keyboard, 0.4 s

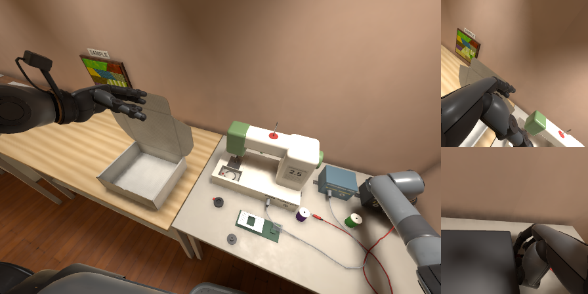R 681 693 279, 5 96 27, 56 20 -81, 0, tips 11 38 106, 24 54 110, 6 45 63, -14 43 57. L -201 245 375, 85 47 23, 33 -15 -93, 96, tips 17 13 122, 29 -106 123, 6 -107 125, -18 -107 121. Base. Camera 722, 0 73 69, 100 0 0

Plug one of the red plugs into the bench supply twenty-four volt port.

R> a1 f3 s10 i1 q2 thumb -11 -22 13 index 2 23 20 B 0 0 0.1
